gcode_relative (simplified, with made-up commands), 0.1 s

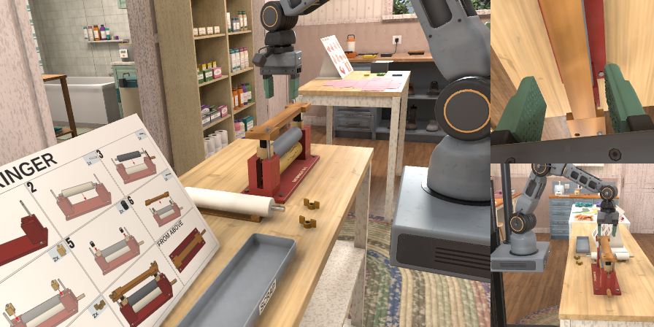R 488 -153 232, 0 0 -100, 100 -1 0, 56. Base. Camera 145 838 420, 40 -85 -34, -91 -40 -6

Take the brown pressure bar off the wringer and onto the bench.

G91 G1 X-0.2 Y0.7 Z-10.2
